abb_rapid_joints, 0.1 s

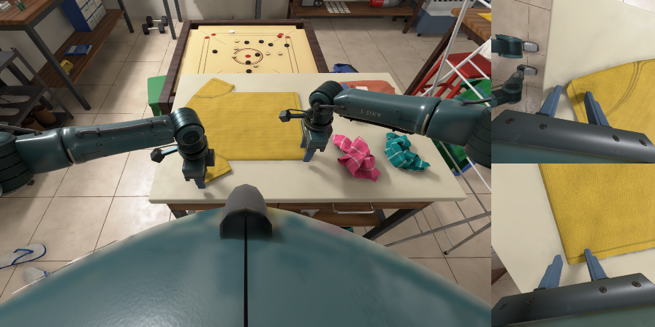R joints 71 31 -96 73 -103 69 -45, 529 -184 807, 3 1 -100, 100 1 3, 42. L joints 61 32 -88 94 63 -78 -25, 438 123 805, 3 0 -100, 100 1 3, 44. Torso joints 437. Base. Head 0 55. Camera 101 0 1353, 57 0 -82, 0 -100 0
T_ROB_R: MoveAbsJ [70.7,31.0,-95.7,73.4,-103.2,68.9,-45.0], vmax, fine, tool0;
T_ROB_R: g_MoveTo 42.1;
T_ROB_L: MoveAbsJ [61.3,32.4,-88.3,94.5,63.0,-77.9,-24.9], vmax, fine, tool0;
T_ROB_L: g_MoveTo 43.8;
Set_torso [436.6];
Set_base [0.0,0.0,0.0];
Set_head [0.0,55.1];

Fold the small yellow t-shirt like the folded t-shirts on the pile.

T_ROB_R: MoveAbsJ [70.2,29.6,-95.4,70.3,-101.3,69.9,-47.2], vmax, fine, tool0;
T_ROB_L: MoveAbsJ [61.2,31.6,-88.1,92.4,64.5,-78.1,-26.5], vmax, fine, tool0;
